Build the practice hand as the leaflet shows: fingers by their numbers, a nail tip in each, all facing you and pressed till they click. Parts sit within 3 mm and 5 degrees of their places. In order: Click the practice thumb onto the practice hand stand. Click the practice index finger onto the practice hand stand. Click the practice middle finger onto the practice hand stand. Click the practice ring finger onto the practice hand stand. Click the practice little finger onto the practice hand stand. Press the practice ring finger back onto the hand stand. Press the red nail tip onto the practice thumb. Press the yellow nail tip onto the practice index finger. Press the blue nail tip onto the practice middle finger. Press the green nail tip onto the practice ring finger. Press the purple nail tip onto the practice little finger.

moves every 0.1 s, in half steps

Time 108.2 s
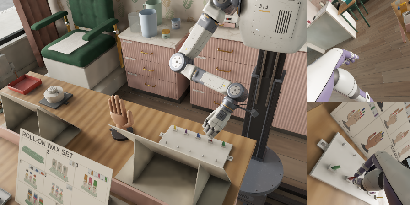C539 R546723452467594510443489419000t515540625i516555626m507543574r490540566l479539559e521676531 L628626411500600500517500599096t515512623i521394624m504394625r487393622l472396602e714591427

R500496500t501509496i501492496m500500497r500500497l500500498
R500474500t502512495i502491496l501500497
R493448502i501490496m500500497
R463438511m500500497r500500497l501501497
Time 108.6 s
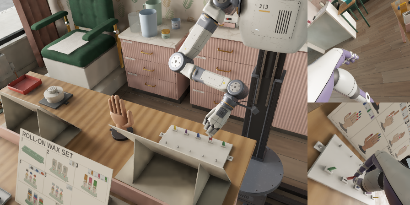C539 R545718452467594510443489419000t515542624i517554625m507543571r490540563l479539557e520675530 L627626411500600500517500599096t515512623i521394624m504394625r487393622l472396602e714591427

R430442522t501510497m500500497e445462533
R409448530m500500497r500500497l500500498e436452549
R402454532m500500497r500500497l500500498e440450556
R402458532e445446560
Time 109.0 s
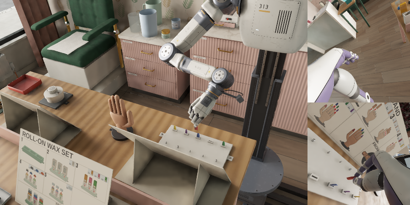C539 R530707457467594510443489419000t515542624i516554625m507544568r491540560l479540554e507666540 L627626411500600500517500599096t515512623i521394624m504394625r487393622l472396602e714591427

R404460530500502500500m500500497r500501497l500501498e451444562
R402460530e455440563
R402460532
R402460532m500501498r499501499l500501499
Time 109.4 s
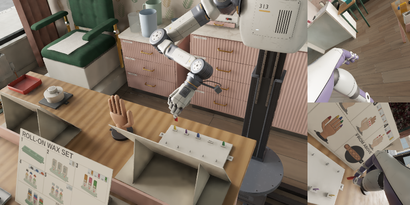C539 R507698464467594511442489419000t515542624i516554625m507544565r491541557l479541552e498654553 L628626411500600500517500599096t515512623i521394624m504394625r487393622l472396602e714591427

R400460531
R400462529
R400460529r500501499
R400460529500502500500
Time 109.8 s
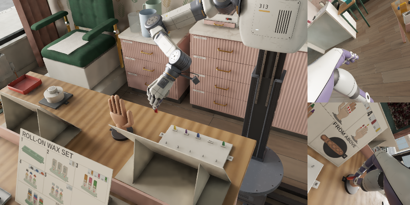C539 R485689471467594511442489419000t515542624i516554625m507545563r490542556l478542551e493641566 L627626411500600500517500599096t515512623i521394624m504394625r487393622l472396602e714591427

R401462527
R406468518
R412476507
R436492484e495494488
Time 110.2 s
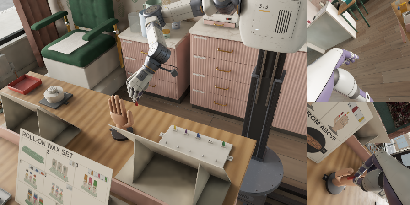C539 R465682475467594511441489420000t515542624i516554625m507545563r490542556l478542551e491633572 L628626411500600500517500599096t515512623i521394624m504394625r487393622l472396602e714591427

R463506465
R486508470
R497504489
hold
